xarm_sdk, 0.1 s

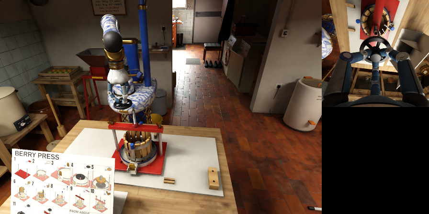R 520 166 1164, 1 -1 -100, 94 -34 1, 20, tips 0 -18 145, 16 10 146, -14 9 146. Base. Camera 1189 451 1545, -84 -14 -52, -14 99 -3
arm.set_servo_cartesian([520.4, 166.1, 1163.8, 179.6, 0.2, 70.4])
arm.set_gripper_position(118)
arm.move_thumb(0.0, -17.9, 145.0)
arm.move_index(16.2, 9.7, 145.7)
arm.move_middle(-14.5, 8.8, 146.0)
base.move(0.0, 0.0, 0.0)

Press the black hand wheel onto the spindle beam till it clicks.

arm.set_servo_cartesian([519.2, 175.1, 1163.5, 179.6, 0.1, 70.4])
arm.set_gripper_position(172)
arm.move_thumb(0.0, 13.5, 124.5)
arm.move_index(-22.6, -12.6, 110.8)
arm.move_middle(24.4, -14.5, 109.1)
base.move(0.2, 0.1, 0.0)
